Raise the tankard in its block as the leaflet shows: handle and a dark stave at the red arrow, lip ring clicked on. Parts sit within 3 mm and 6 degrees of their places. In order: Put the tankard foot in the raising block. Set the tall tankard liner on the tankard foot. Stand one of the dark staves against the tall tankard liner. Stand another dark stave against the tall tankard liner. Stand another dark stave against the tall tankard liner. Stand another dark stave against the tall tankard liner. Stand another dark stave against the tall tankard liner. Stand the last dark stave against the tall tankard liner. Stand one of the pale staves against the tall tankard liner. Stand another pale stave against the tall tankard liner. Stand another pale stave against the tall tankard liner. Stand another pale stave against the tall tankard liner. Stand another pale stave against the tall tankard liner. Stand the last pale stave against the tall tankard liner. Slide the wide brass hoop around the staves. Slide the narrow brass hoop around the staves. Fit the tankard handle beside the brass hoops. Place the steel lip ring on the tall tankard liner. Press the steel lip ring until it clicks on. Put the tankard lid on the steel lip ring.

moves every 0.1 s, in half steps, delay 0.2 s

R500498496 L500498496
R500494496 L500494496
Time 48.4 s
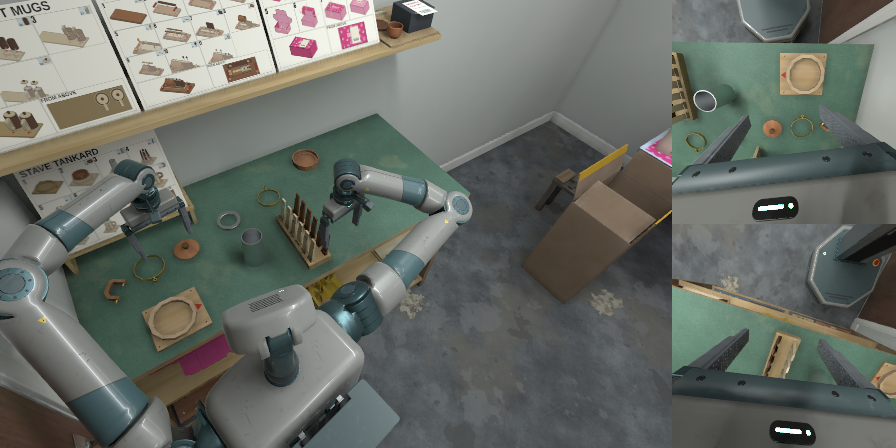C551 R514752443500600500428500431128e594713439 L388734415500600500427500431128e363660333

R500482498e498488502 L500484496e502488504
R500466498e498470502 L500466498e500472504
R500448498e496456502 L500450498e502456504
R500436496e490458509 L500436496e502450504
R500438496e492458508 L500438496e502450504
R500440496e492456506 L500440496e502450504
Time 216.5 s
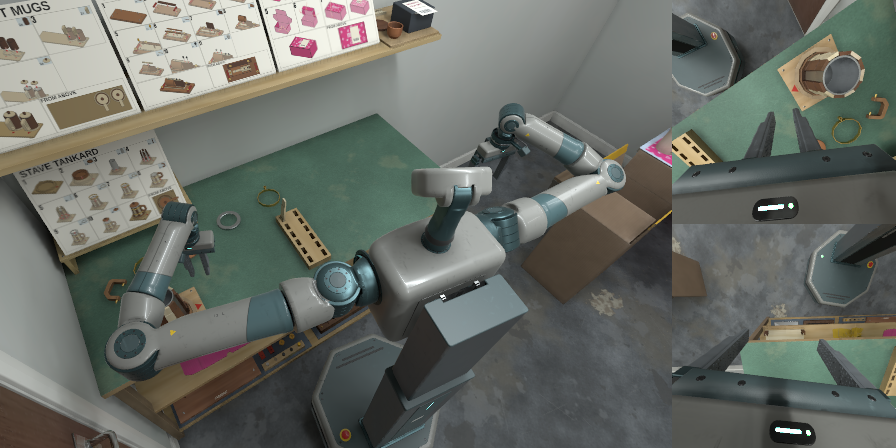C551 R637737494500600500409500459128e711698465 L411762415497600498401497489033e405699331

L586498641496556502500e475470672
L586498641496556500500e490474681
Re498504504 L586500639496554500500
L588500639496554500500
L588498639498554500500
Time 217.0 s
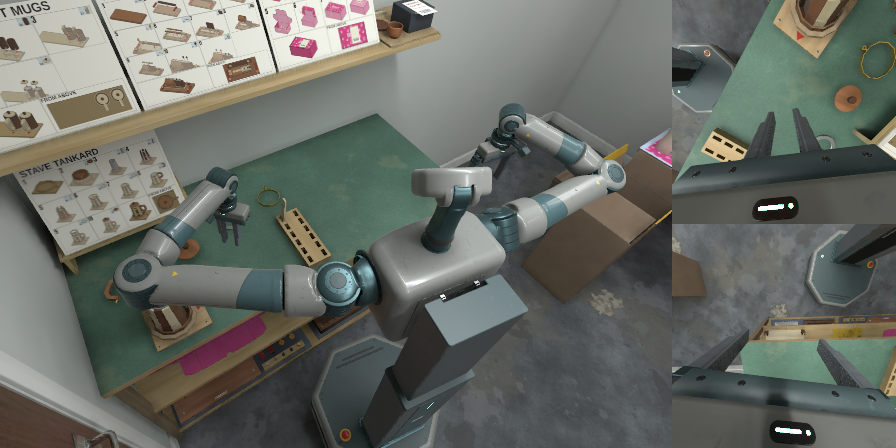C551 R637737495500600500409500459128e711699465 L429763445495600496405496530033e401694369

L588500639496554500500
L586500639496554500500
L586500641496554500500
L584506638496554500500
L579514630498550500500e578504642
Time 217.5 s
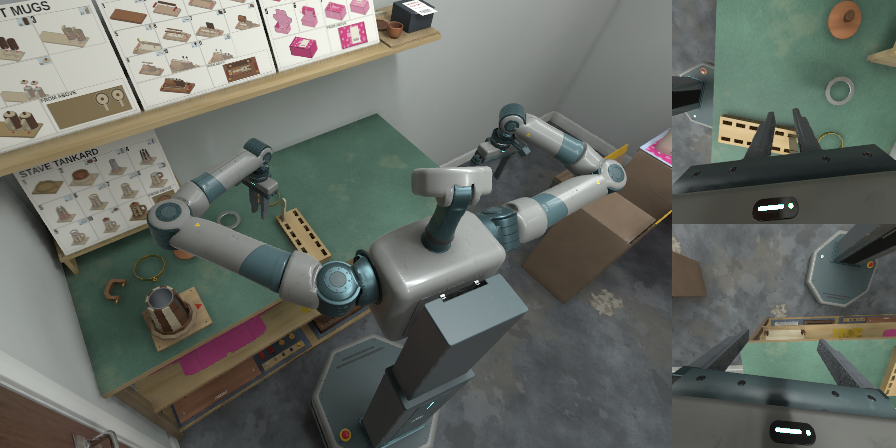C551 R637737495500600500409500459128e711698464 L448763476493600494424499565033e410691406

L564524605498540500500
L540532568500526500500
L518532531502514500500
L500520508
hold
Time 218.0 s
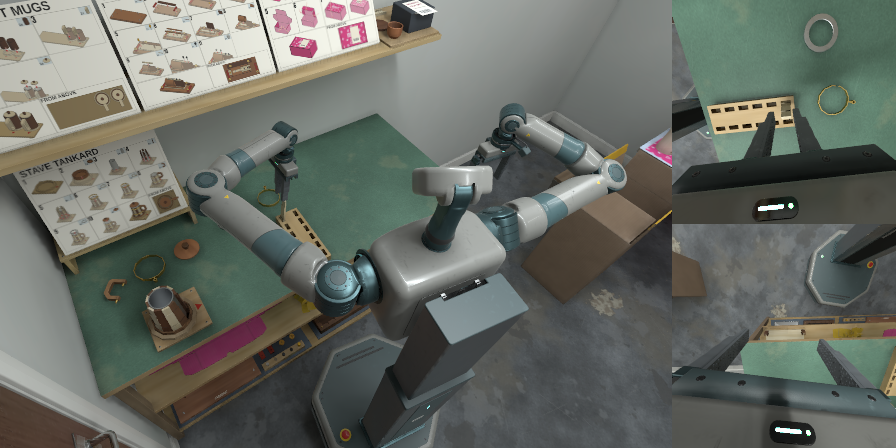C551 R638737495500600500409500459128e711698464 L461768497492599493445501583033e423694428

hold
hold
hold
hold
hold
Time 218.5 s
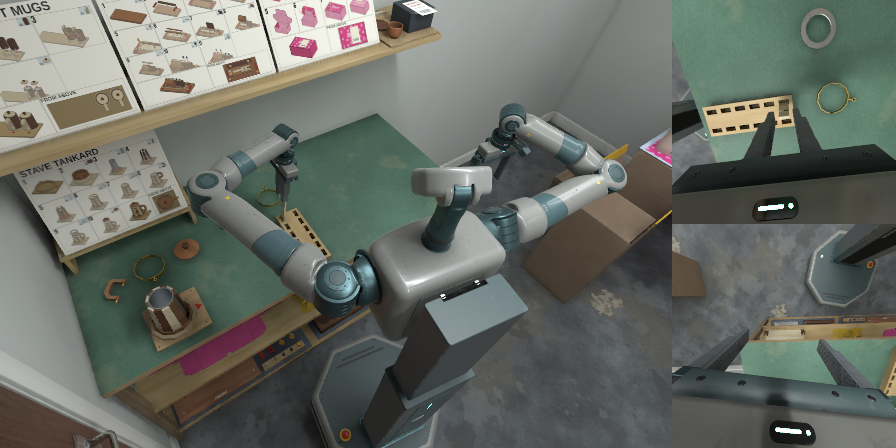C551 R637737495500600500409500459128e711698464 L461769497492599494446500584033e423694428

L498500494
hold
hold
L498498496
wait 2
L498510496500500502500
L498522496
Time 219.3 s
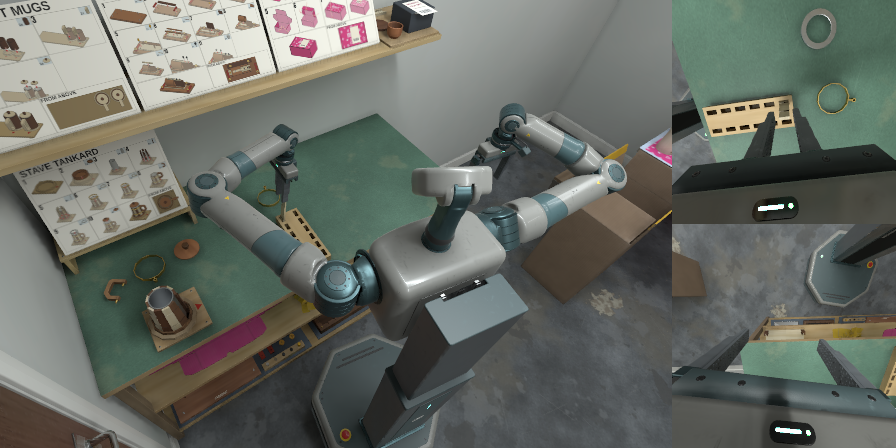C551 R637737495500600500409500459128e711698464 L461769497492599494446500584033e422694428

L498536496498500502500
L498540496
L498540496
L496534494
L498522494
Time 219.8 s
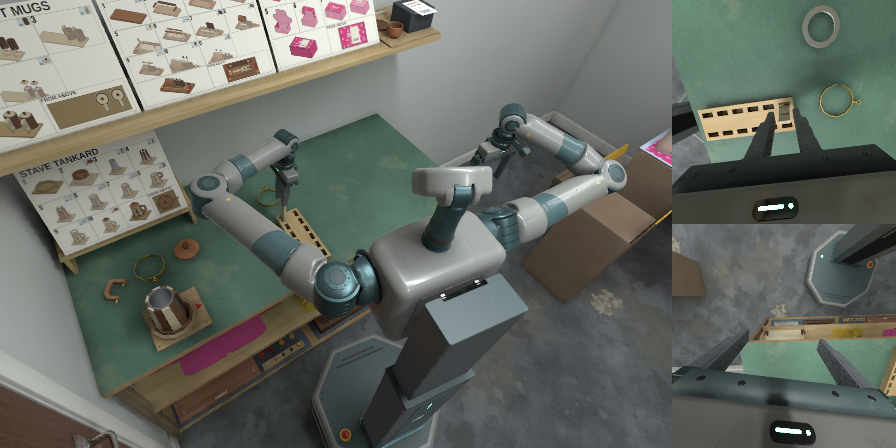C551 R637737495500600500409500459128e711698464 L460776497490599493445500584033e423698428

hold
L500500498
hold
L500498498500500500467
hold
hold
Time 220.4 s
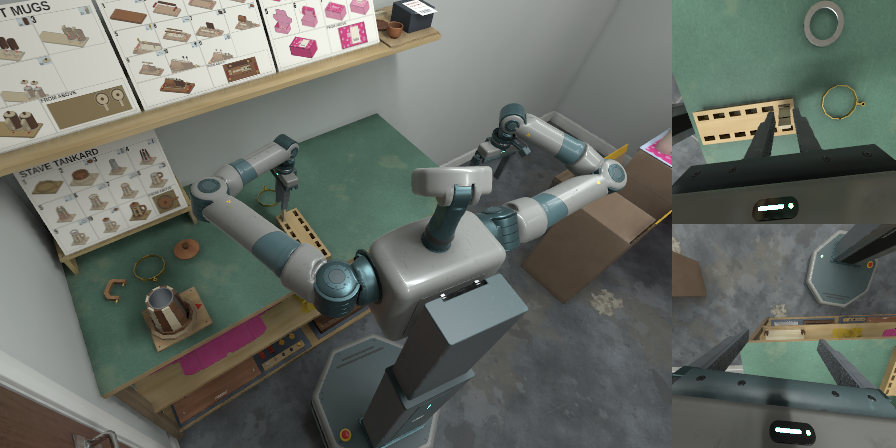C551 R637737495500600500409500459128e711698464 L460779496490599494445500584033e422700428

hold
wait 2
L498484498
L498468498
L498438498e500464498
L495420490502496500500e498454494
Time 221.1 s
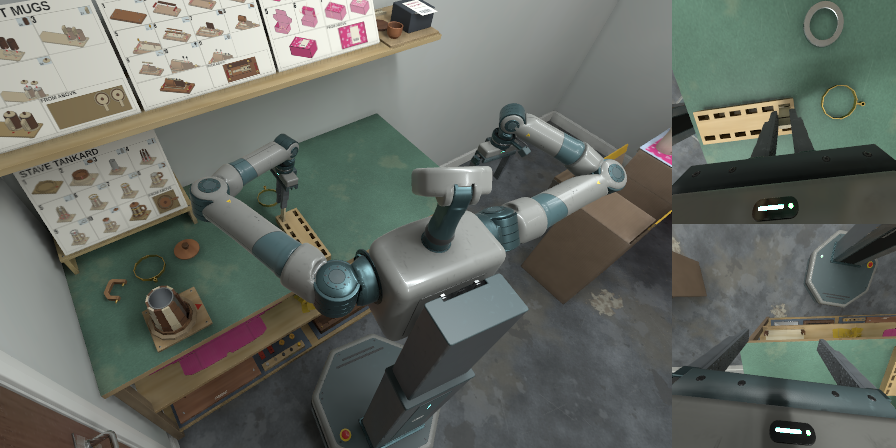C551 R637737495500600500409500459128e711698464 L460777496490599494445500584021e422699428

L478418457504472502500e476452461
L457436418506444502500
L435460379508418502500
L422480358510402499500
L418490348510394499500
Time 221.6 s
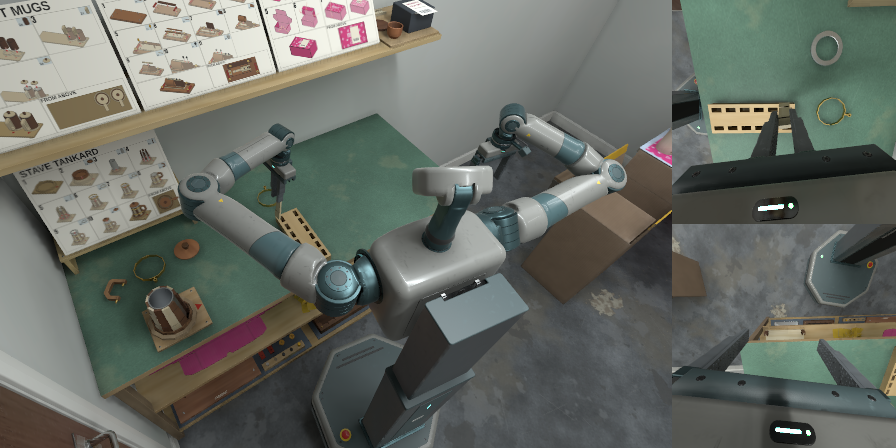C551 R638737495500600500409500459128e711698464 L454763486490599495426496567021e415691417

L417494344508390500500e439502331
L419494344508390500500
L419494344506390500500
L417496344506390500500
L417496344506390500500
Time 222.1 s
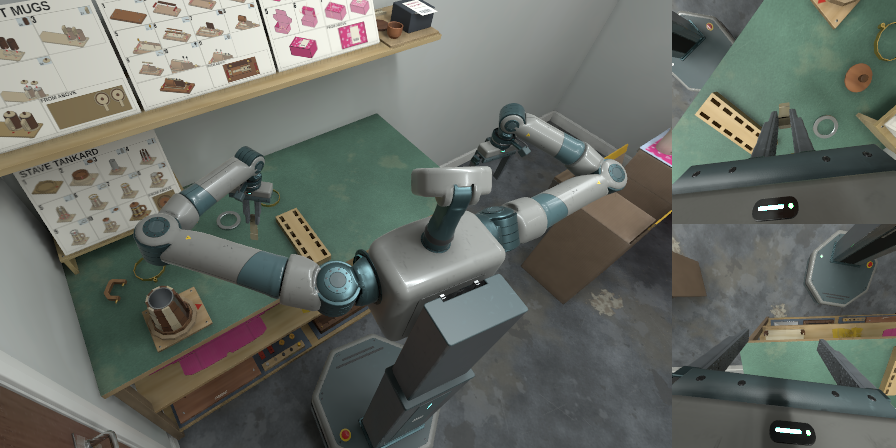C551 R637737494500600500409500459128e711698464 L437761454494600497400494493021e402692380

L415496344506390500500
L417496344506390498500
L417494346506392498500
L420494348504392498500
L422494350504394498500
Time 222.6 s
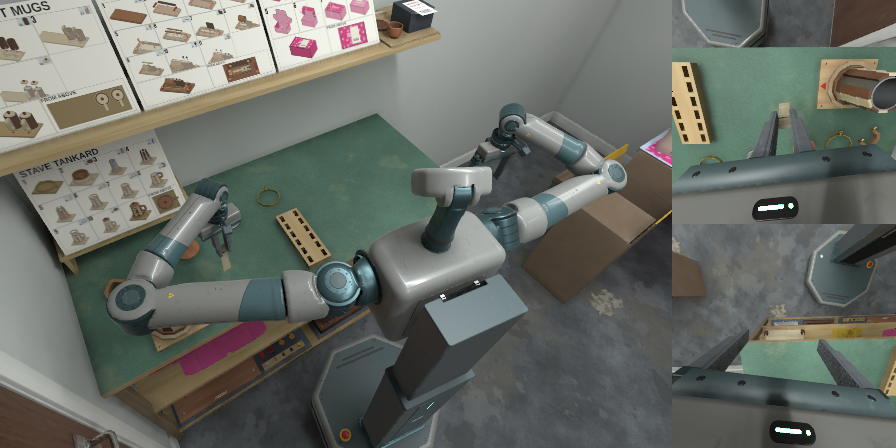C551 R637737494500600500409500459128e711698464 L418760421497600499438497422021e403698338

L422498356502398498500e562532360
L425510382502418498500e552528393
L433526416500442500500e538524430
L443536453500468500500
L457538478
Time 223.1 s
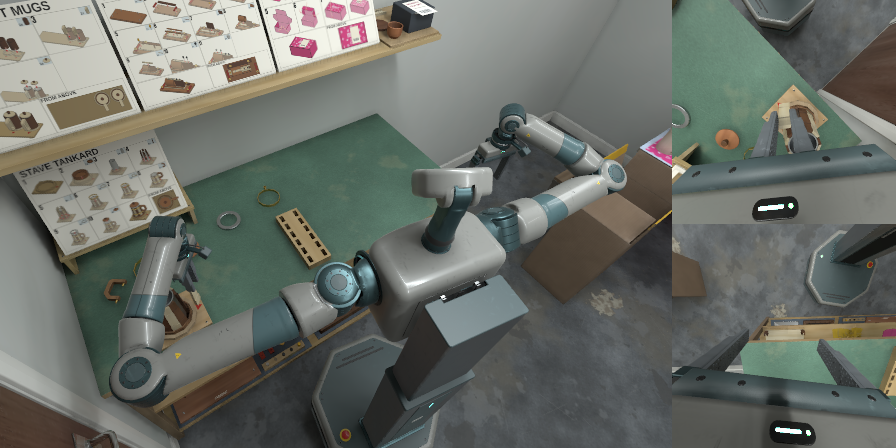C551 R637736494500600500409500459128e711698464 L402762393500600500502500400021e415704310

L474526493
L488512497
hold
hold
hold
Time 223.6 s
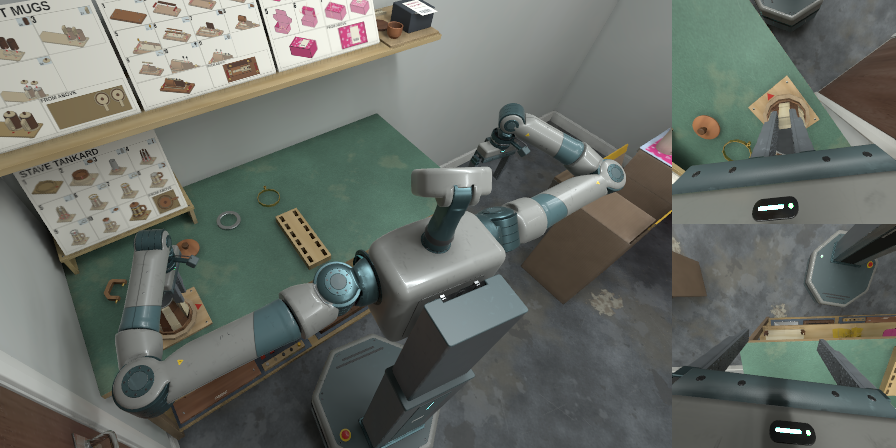C551 R637737494500600500409500459128e711698465 L395767391499600500508500400021e416704308

hold
hold
L504498500
L506498502
hold
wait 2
